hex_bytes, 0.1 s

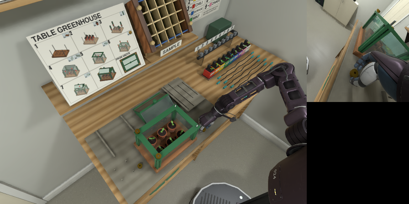R 293 892 495, 0 100 0, -91 0 -41, 29, tips 12 18 105, 20 59 105, 6 59 105, -8 34 56, -18 33 50. Base. Camera 926, 1 80 60, 100 -2 0

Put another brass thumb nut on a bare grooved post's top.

7FB801813800800800BE380080E8008007EC8008007EC800800800800800800800800800800
